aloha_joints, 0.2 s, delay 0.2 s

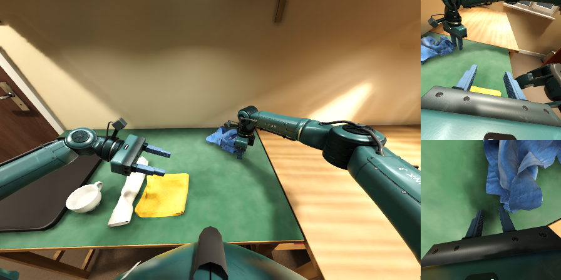R joints 81 18 -96 55 -94 77 -28, 594 -143 824, 2 -1 -100, 91 -41 2, 34. L joints 43 65 -50 111 132 -57 110, 401 139 981, -1 -92 -39, -100 1 -1, 60. Torso joints 373. Base. Head 0 40. Camera 114 0 1310, 77 0 -64, 0 -100 0
[0.756, 1.140, -0.871, 1.940, 2.311, -0.987, 1.912, 0.55, 1.405, 0.313, -1.669, 0.960, -1.634, 1.350, -0.485, 0.31, 0.373, 0.000, 0.000, 0.000, 0.000, 0.697]

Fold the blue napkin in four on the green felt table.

[0.756, 1.140, -0.871, 1.940, 2.311, -0.987, 1.912, 0.55, 1.394, 0.268, -1.662, 0.836, -1.624, 1.343, -0.567, 0.31, 0.373, 0.000, 0.000, 0.000, 0.000, 0.698]
